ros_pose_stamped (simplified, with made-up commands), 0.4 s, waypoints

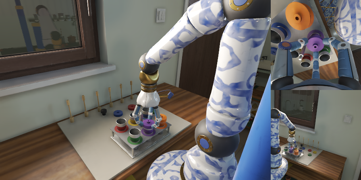R 326 3 114, -1 0 -100, -52 85 0, 43, tips 0 -32 146, 26 14 146, -23 14 145. Base. Camera -76 410 522, 69 -59 -42, -65 -76 0
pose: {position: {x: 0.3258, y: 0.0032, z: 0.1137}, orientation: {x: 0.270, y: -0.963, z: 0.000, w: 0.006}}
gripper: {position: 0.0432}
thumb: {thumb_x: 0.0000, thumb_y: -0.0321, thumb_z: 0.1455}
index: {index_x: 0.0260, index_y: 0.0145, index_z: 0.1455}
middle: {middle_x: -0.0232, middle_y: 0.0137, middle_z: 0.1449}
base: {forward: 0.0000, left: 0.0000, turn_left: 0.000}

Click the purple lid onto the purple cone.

pose: {position: {x: 0.3258, y: 0.0033, z: 0.1048}, orientation: {x: 0.270, y: -0.963, z: 0.000, w: 0.007}}
gripper: {position: 0.0282}
thumb: {thumb_x: 0.0000, thumb_y: -0.0038, thumb_z: 0.1324}
index: {index_x: -0.0060, index_y: -0.0095, index_z: 0.1235}
middle: {middle_x: 0.0038, middle_y: -0.0053, middle_z: 0.1289}
